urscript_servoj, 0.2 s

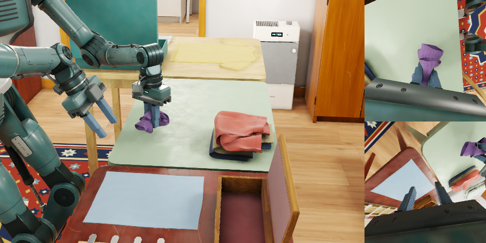R joints 83 53 -111 132 -143 66 -69, 407 -160 878, 50 11 -86, 23 94 25, 49. L joints 37 6 -43 80 29 -104 106, 474 57 790, 0 -1 -100, -90 44 0, 14. Torso joints 405. Base. Camera 778 -1211 1414, -15 89 -43, 99 16 0
servoj([1.4558, 0.9204, -1.9384, 2.3010, -2.4927, 1.1496, -1.2010]) # right
rq_move(142) # right
servoj([0.6440, 0.1042, -0.7442, 1.4047, 0.5077, -1.8174, 1.8443]) # left
rq_move(223) # left
set_torso([0.405])
set_base([0.000, 0.000, 0.0000])

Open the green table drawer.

servoj([0.6456, 0.1051, -0.7456, 1.4042, 0.5104, -1.8176, 1.8373]) # left
rq_move(233) # left
